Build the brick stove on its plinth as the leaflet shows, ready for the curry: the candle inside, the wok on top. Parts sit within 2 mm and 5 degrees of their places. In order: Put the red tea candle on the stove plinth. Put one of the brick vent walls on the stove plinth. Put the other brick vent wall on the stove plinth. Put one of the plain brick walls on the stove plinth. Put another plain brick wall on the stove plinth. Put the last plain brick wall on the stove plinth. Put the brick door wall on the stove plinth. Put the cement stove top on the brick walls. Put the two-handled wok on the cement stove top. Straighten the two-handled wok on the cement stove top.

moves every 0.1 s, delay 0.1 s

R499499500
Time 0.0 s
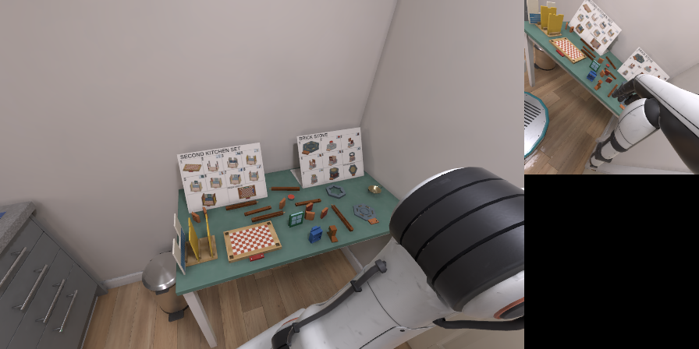C537 R625615324500600500454500589136t521485675i530648677m506649678r482650673l460647646e546533278

Ri499500500m500497500
Ri497500500m500473498r500485502l500497502
Ri494500500m501438479r501441491l502469509
Ri493500499m502424446r502417458l509424494
Rm503446440r503431425l510414454
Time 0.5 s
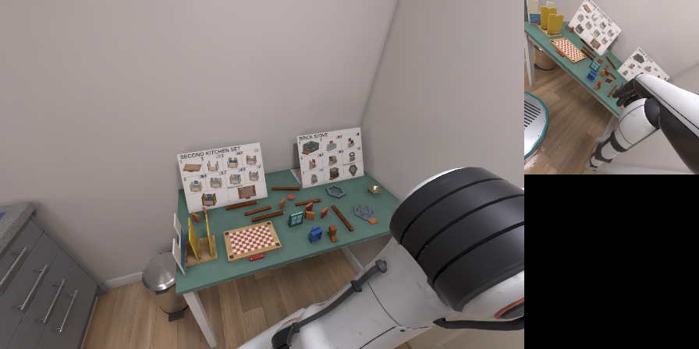C537 R626615324500600500454500589118t521485675i525648677m506600666r483607670l462626654e546533278

Rm502478458r502469435l506446436
Rl501487452
Rm500498491r501500492l499502479
Rm500500493r501500497l501500495
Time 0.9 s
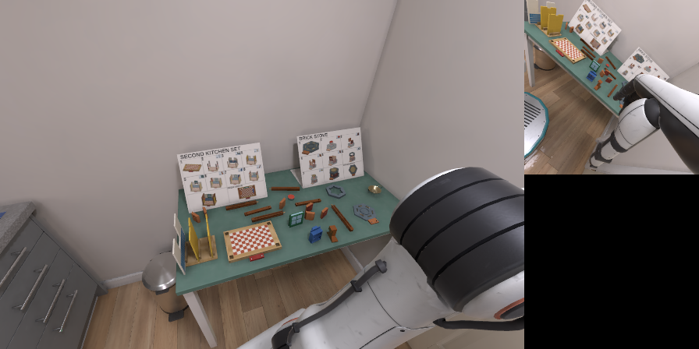C537 R626615324500600500454500589097t521484675i522643678m509562612r485557596l469555591e546533278

Rm500500495l501500497 B504496500
Rl501500497 B512487500
Rl501501498 B523476500
Rl501501498 B531467500
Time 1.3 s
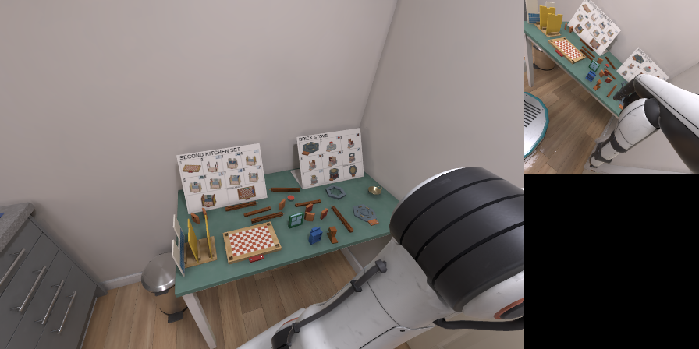C537 R626615325500600501454499589097t521484675i522643678m509562606r486557594l469555586e547533281

B533465500
B529469500
B519479500
B508491500
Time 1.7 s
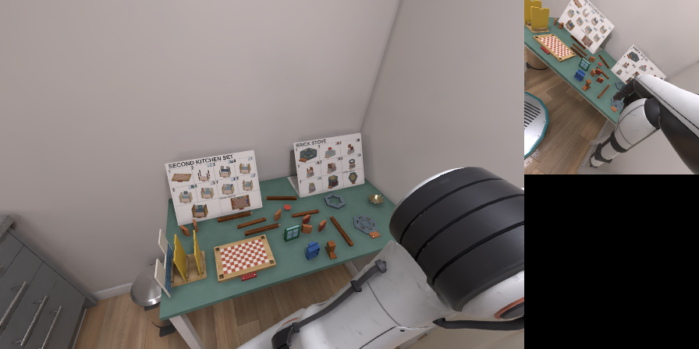C538 R625615324499600500454500589097t521484675i522643678m509562606r486557594l470556584e545533277

hold
hold
hold
hold
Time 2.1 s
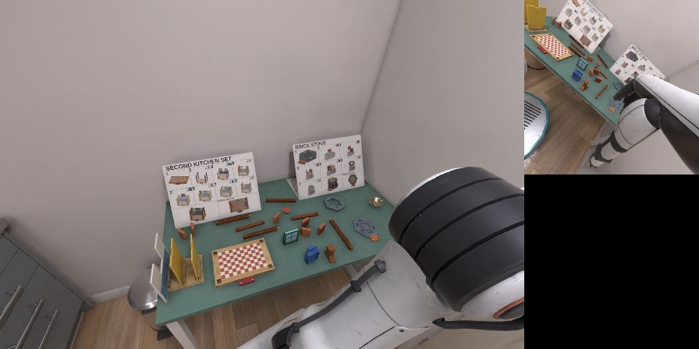C537 R625615324500600500454500589097t521484675i522643678m509562606r486557594l470556584e546533278

R499500501
hold
hold
R495499507500503500500t500505501i500496500
